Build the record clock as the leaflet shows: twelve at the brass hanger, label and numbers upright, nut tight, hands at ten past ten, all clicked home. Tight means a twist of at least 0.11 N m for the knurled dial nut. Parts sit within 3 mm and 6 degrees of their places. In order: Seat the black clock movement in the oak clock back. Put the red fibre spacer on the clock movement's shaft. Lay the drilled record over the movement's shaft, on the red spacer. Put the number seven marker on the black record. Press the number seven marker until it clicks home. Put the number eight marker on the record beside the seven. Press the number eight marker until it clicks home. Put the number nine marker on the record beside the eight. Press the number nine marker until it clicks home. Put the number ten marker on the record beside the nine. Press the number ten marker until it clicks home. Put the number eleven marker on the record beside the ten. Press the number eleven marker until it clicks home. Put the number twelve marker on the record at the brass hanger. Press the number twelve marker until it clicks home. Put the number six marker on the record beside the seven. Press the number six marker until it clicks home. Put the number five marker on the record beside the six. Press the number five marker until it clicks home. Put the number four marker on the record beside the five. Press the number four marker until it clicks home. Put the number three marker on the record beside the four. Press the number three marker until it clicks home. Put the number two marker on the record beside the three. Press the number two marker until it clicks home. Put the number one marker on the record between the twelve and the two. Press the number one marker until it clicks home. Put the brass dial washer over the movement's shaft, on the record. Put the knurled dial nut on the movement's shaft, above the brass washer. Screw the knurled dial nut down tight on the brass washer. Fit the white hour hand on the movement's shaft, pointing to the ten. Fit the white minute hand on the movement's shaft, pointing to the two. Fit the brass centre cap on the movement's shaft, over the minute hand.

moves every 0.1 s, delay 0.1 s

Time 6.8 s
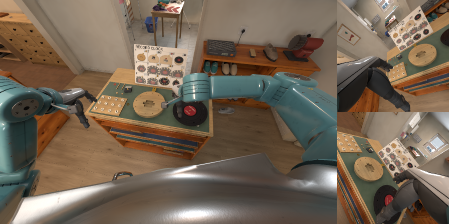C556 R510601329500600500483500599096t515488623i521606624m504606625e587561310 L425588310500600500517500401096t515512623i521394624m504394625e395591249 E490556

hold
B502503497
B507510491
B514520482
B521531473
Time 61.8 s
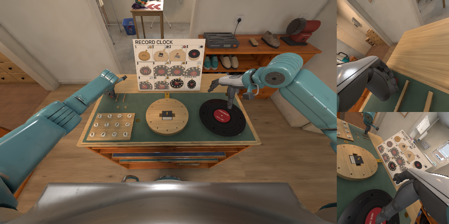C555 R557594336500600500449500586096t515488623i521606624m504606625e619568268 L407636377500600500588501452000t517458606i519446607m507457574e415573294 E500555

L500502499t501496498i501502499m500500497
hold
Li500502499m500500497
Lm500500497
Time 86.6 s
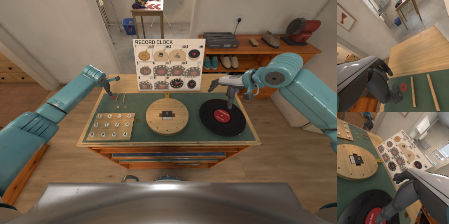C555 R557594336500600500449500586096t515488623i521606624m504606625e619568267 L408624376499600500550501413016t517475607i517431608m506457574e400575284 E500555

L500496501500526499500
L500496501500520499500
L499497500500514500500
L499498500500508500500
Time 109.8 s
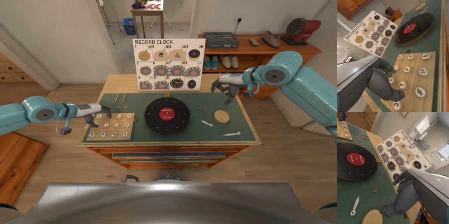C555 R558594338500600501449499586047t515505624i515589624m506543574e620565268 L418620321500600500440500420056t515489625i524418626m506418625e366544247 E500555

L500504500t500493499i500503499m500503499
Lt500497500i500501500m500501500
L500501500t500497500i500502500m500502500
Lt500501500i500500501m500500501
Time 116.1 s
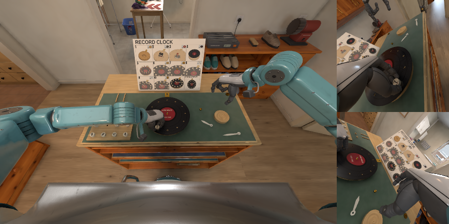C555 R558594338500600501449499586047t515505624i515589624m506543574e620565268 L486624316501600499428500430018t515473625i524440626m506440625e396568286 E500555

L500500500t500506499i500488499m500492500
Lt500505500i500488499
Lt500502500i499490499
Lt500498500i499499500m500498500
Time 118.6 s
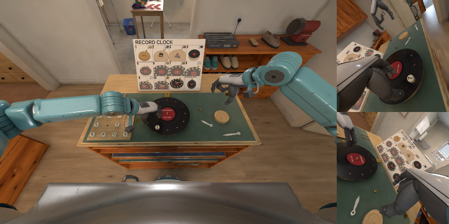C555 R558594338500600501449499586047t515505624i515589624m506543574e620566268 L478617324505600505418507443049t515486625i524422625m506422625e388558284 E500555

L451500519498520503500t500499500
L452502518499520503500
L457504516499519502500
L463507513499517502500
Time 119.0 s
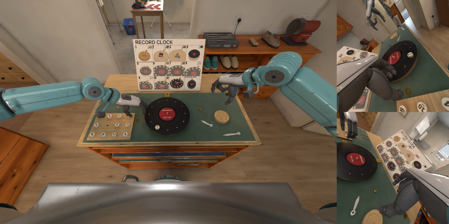C555 R558594338500600501449499586047t515505624i515589624m506543574e620566268 L458617331502600502405502469048t515485625i524422626m506422625e382550279 E500555

L474510509499513502500
L486512505499507501500
L495510501
L499505500
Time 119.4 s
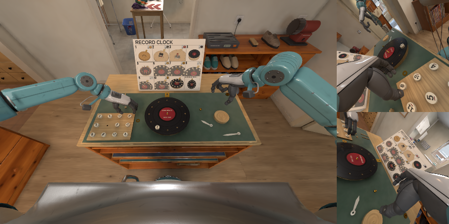C555 R558594338500600501449499586047t515505624i515589624m506543574e620566268 L446621335501600500401501487048t515485625i524422626m506422625e383552279 E500555

hold
hold
hold
hold
L500508500t500495500i500505500m500505500
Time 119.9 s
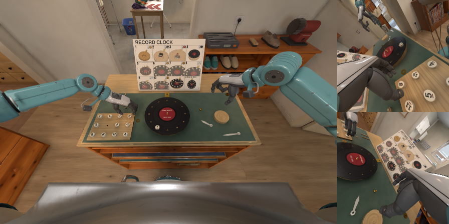C555 R558594338500600501449499586047t515505624i515589624m506543574e620566268 L446622335500600500401500487048t515485625i524422626m506422625e383553279 E500555

L500516501
L500519500500501500500t500495500i500505500m500505500
L500515500t500495500i500505500m500505500
L501509500t500496500i500505500m500505500
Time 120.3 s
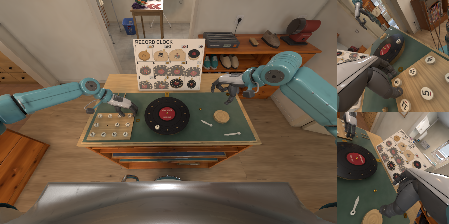C555 R558594338500600501449500586047t515505624i515589624m506543574e620566268 L446628335500600500401500488037t515480625i524428626m506427625e384556280 E500555

Lt500495500i500505500m500505500
Lt500495500i500505500m500505500
Lt500494500i500506500m500505500
L500501500t500494500i500506500m500505500
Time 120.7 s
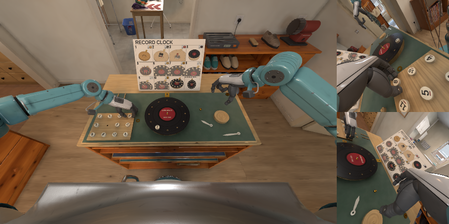C555 R558594338500600501449499586047t515505624i515589624m506543574e620566268 L446629336500600500401500488027t515476625i524434626m506434625e385557280 E500555

Lt500494499i500506499m500505500
Lt500493499i500506500m500505500
Li500505500m500505500
Lt500499500i500501500m500501500
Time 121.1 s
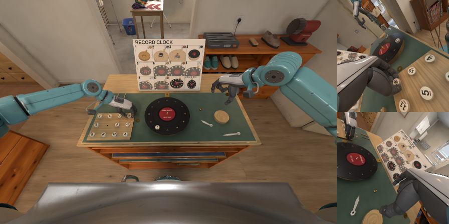C555 R558594338500600501449499586047t515505624i515589624m506543574e620566268 L446629336500600500401500488016t515471625i524440626m506440625e385557280 E500555

Lt500495499i499501499m500501499
Li499502499
Lt500493499i499504499m500503499
L500500500m500504499
L500496500i500504499
L500490500
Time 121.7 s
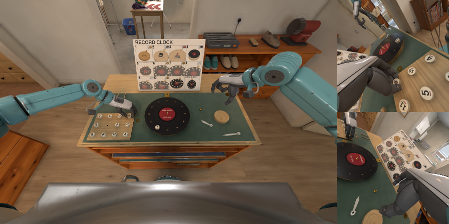C555 R558594338500600501449499586047t515505624i515589624m506543574e620566268 L446629336500600500401500488015t515470625i524441626m507440625e385557280 E500555

L500483500e496489500
L502479499500499500500
L512476496500493500500
L524477492500487500500
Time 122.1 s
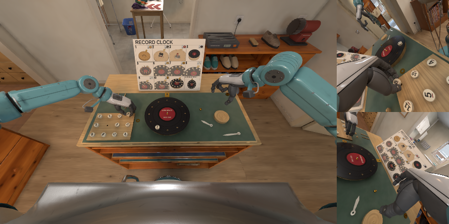C555 R558594338500600501449499586047t515505624i515589624m506543574e620566268 L446623335500600500401500487015t515470625i524441626m507440626e383553280 E500555

L535484488500481500500
L540492485500478500500
L543498483499477500500e509503510
L544501484499476500500e514515512
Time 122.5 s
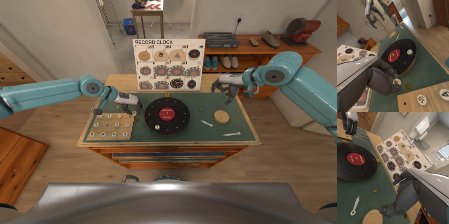C555 R558594338500600501449499586047t515505624i515589624m506543574e620566268 L459616331499600500407499463015t515470625i524441626m507440626e383548281 E500555

L538505487500479499500t501493498e516520511
L529509491501483499500e516519509
L517511495500489499500
L507509498
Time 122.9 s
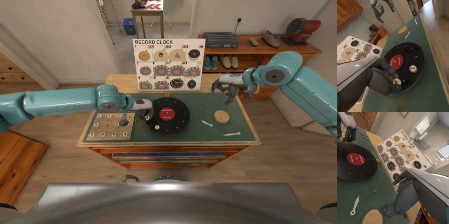C555 R558594338500600501449499586047t515505624i515589624m506543574e620565268 L475618325499600500422499438015t515470625i524441626m507440626e389555285 E500555

L501506500
L500503500501500500500
hold
hold
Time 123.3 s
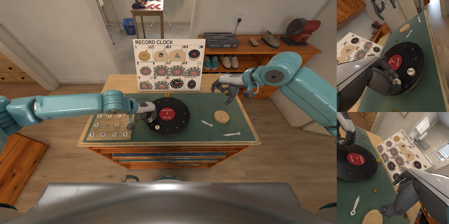C555 R558594338500600501449500586047t515505624i515589624m506543574e620566268 L477621325500600500425500434015t515470625i524441626m507440626e391558286 E500555

hold
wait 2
L499501500500497500500
L499503501501494500500
L500505501501495500500
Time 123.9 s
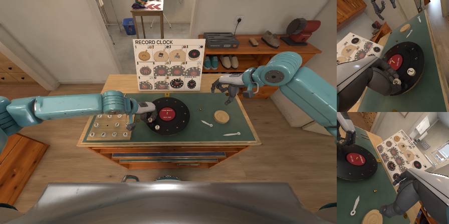C555 R558594338500600501449499586047t515505624i515589624m506543574e620566268 L477621325500600500426500433015t515470625i524441626m507440626e390558285 E500555

L501506500
L500506500
L500507500
Lt502493499
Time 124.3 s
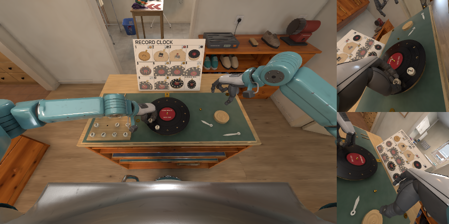C555 R558594338500600501449499586047t515505624i515589624m506543574e620566268 L477623325500600501429501430015t515470625i524441626m507440626e391560285 E500555

hold
hold
Lt501497499i499502499m500501499
Lt499500500i500501500m500500501
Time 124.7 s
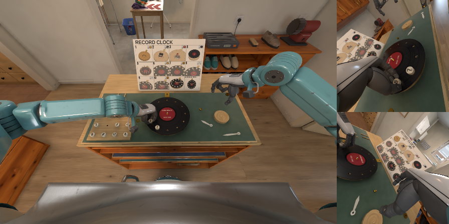C555 R558594338500600501449499586047t515505624i515589624m506543574e620566268 L477624325500600501429501430014t516470625i524441626m507440626e391561285 E500555

Lt499501500i500499500m500499500
Lt500502500i500498500m500498500
Lt500502500i500498500m500497500
Lt500503500i500497500m500497500
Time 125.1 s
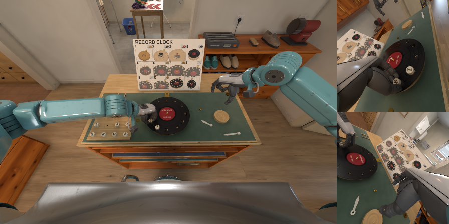C555 R558594338500600501449499586047t515505624i515589624m506543574e620566268 L477624325500600501429501430018t516472625i524439626m507439626e391561285 E500555

Lt500506500i500491500m500492500
Lt500503499i500493499
hold
Lm500499500
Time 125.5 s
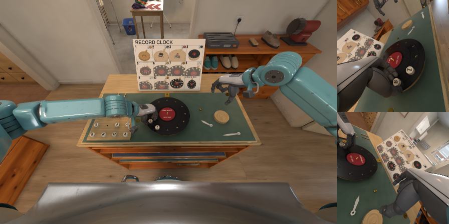C555 R558594338500600501449499586047t515505624i515589624m506543574e620566268 L477625325500600501429501430030t515477625i524432626m507432626e391561285 E500555

hold
hold
L500497500
L500491500
L502488503502500498500
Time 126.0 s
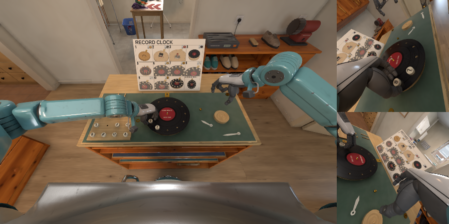C555 R558594338500600501449499586047t515505624i515589624m506543574e620566268 L477624325500600501429501430030t516476624i524431625m507430626e391561285 E500555

L507491510504500495500
L508498512505500494500
L506505508
L503509503502500498500
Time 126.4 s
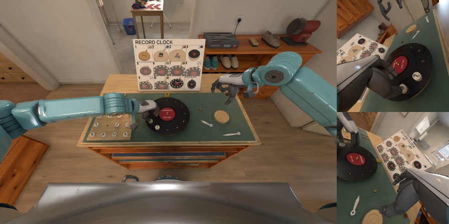C555 R558594338500600501449499586047t515505624i515589624m506543574e620566268 L479621329506600506429509430030t516476624i524431625m507430626e391561285 E500555

L501510502
L499512501t500498500
L499512501
Lt499496500
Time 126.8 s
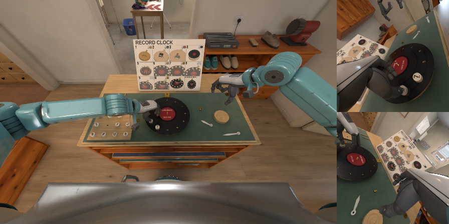C555 R558594338500600501449499586047t515505624i515589624m506543574e620566269 L480622330507599508429511431033t516478624i524431625m507430626e392562285 E500555

hold
Lt499495501
L499507501t499503501i499493501m500493500
L499499501t499506501i499491501m500491500
L491491498500498499500t499508500
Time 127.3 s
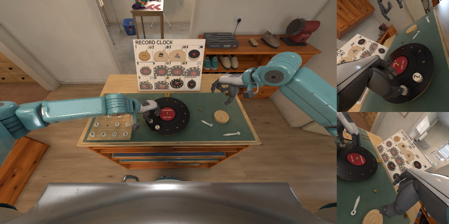C555 R558594338500600501449499586047t515505624i515589624m506543574e620566269 L480622330507600507429510431034t515478625i524429625m507429626e392562285 E500555

L477485494500497500500t499508500
L462485489500496500500t500503499e471481477
L452492486499495501500t501500499
L447497485498495501500t501499500
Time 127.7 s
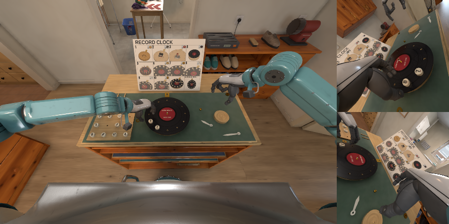C555 R558594338500600501449499586047t515505624i515589624m506543574e620566268 L471617327506600507431509428049t514486625i523422626m507422626e384558280 E500555

L446500484498495501500
L446500484498494501500
L446501484498494502500
L446501485498495502500
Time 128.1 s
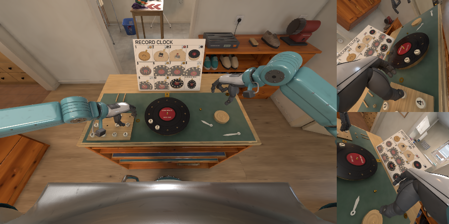C555 R558594338500600501449499586047t515505624i515589624m506543574e620566268 L448616320505600505437507422048t515485625i523422626m507422626e371550262 E500555

L446501485498495502500
L446501485498494501500
L446501485498494501500
L448503486498494502500
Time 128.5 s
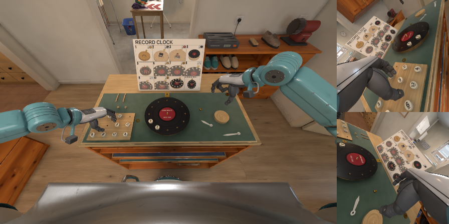C555 R558594338500600501449499586047t515505624i515589624m506543574e620566268 L425617313502600503444504417048t515485625i523422626m507422626e365542243 E500555

L454507487498495502500
L466511490498497501500
L481513495499498501500
L492511498
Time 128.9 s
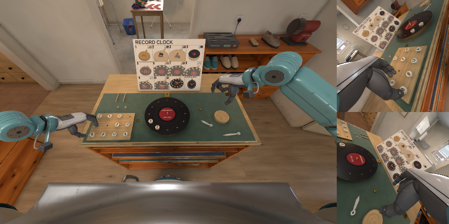C555 R558594338500600501449499586047t515505624i515589624m506543574e620566268 L406619308500600501450501414048t515485625i523422626m507422626e364537231 E500555

hold
hold
hold
hold
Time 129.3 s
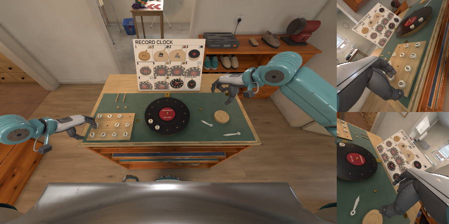C555 R558594338500600501449499586047t515505624i515589624m506543574e620566268 L404622307500600500450500413048t515485625i523422626m507422626e364537232 E500555

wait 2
L501509500t500497500i500504500m500504500
L501517501t500495500i500506500m500506500
L501519501500501500500t500495500i500506500m500506500
L501515500t500495500i500507500m500506500
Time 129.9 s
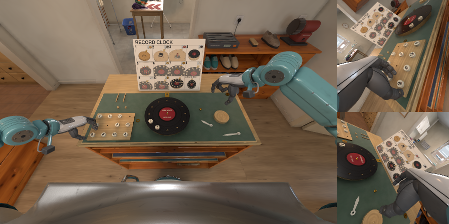C555 R558594338500600501449499586047t515505624i515589624m506543574e620566268 L405625308500600500450500413042t515482625i523426626m507425626e364538233 E500555

L500509500t500495500i500507500m500506500
Lt500495500i500507500m500506500
L500501500t500495500i500507500m500506500
Lt500494499i500507499m500506499
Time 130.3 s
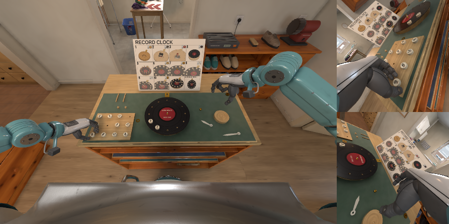C555 R558594338500600501449499586047t515505624i515589624m506543574e620566268 L405629308500600500450500414029t515477625i523434626m507433626e364540236 E500555

Lt500494499i500507499m500506499
Lt500495500i500506500m500506500
Lt500499500i500501500m500505500
Li500501500m500501500
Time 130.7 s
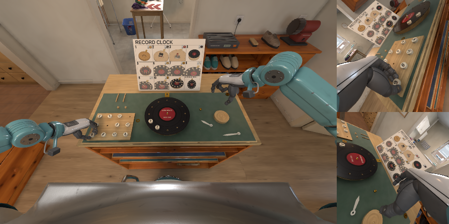C555 R558594338500600501449499586047t515505624i515589624m506543574e620566268 L405629308500600500450500414016t515472624i524441626m507440625e364540236 E500555

Lt500495499i500503499m499501499
Li500503499
Lt500493499i499504499m500503499
Li499504499
L500499500
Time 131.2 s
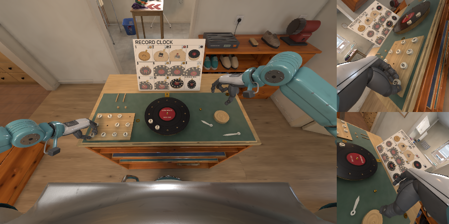C555 R558594338500600501449499586047t515505624i515589624m506543574e620566268 L405629308500600500450500414015t515471625i524442626m506440625e364540236 E500555

L499495500
L500488500
L500480500
L503476501
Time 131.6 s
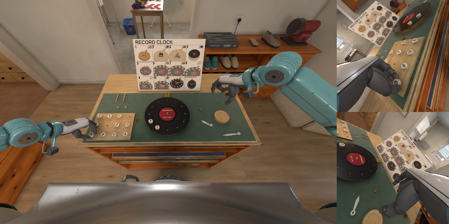C555 R558594338500600501449500586047t515505624i515589624m506543574e620566268 L405627308500600500450500414015t515471625i524442626m507440626e364539234 E500555

L517476508500502499500
L533479515500505499500
L545487519500506500500
L549494521500507500500
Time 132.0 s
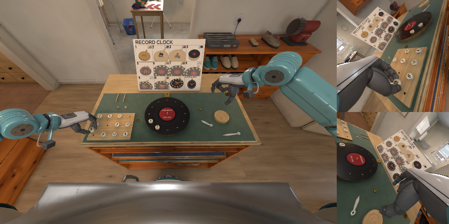C555 R558594338500600501449499586047t515505624i515589624m506543574e620566268 L412618311500600500447500415015t515471625i524442626m507440626e364538235 E500555

L551498522500507500500e509517546
L551500522500507500500e513515549
L550499523500507500500e517514549
L550500522500507500500e521513548
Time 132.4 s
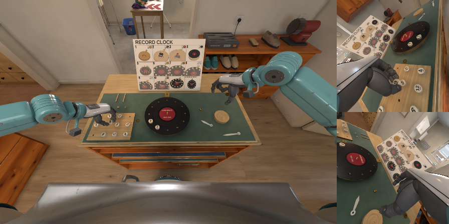C555 R558594338500600501449500586047t515505624i515589624m506543574e620566268 L433616320500600500439500421015t515471625i524442626m507440626e368545254 E500555

L551500521500507500500
L551500521501507500500t502494499
L550501522501507499500
L548502521500506499500
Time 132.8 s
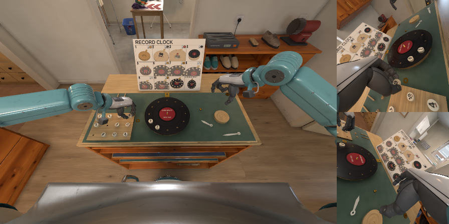C555 R558594338500600501449500586047t515505624i515589624m506543574e620565268 L454616329499600500431500428015t515471625i524442626m507441626e378551274 E500555

L540506517500505500500
L531510513501504500500
L517511507501503500500
L506509502
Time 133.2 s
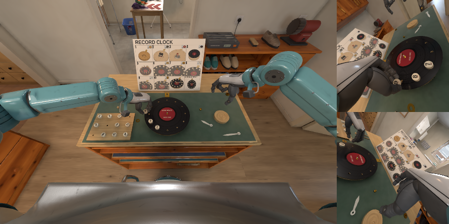C555 R558594338500600501449500586047t515505624i515589624m506543574e620565268 L471618336500600500425500433015t516471625i524442626m507441626e391555287 E500555

L500505500
L500502500
hold
hold
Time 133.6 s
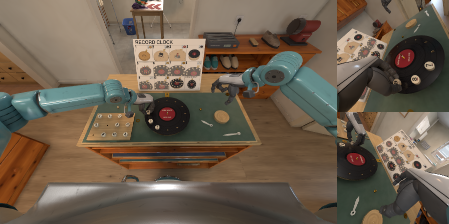C555 R558594338500600501449499586047t515505624i515589624m506543574e620565268 L473621337500600500424500434015t516471625i524442626m507441626e392557288 E500555

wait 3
L501502501500498500500t500494498
L501504501499497501500
L501505501
L501506500
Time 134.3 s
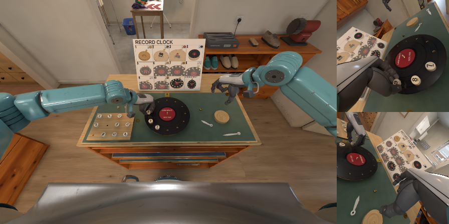C555 R558594338500600501449500586047t515505624i515589624m506543574e620565268 L473622337499600500426499432015t516471624i524442626m507441626e393558288 E500555

L500507500
L500506500
L500504500
hold
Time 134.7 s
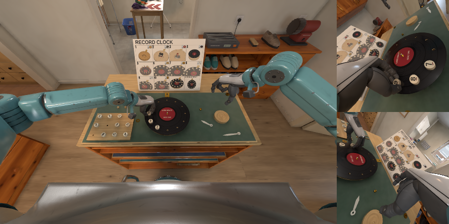C555 R558594338500600501449499586047t515505624i515589624m506543574e620565268 L474624337499600499426499432015t515471624i524442626m507441626e394559288 E500555

hold
Lt500495499i500503499
Lt500498500i500501500m500501500
Lt500501500i500499500m500499500
Lt500501500i500498500m500498500
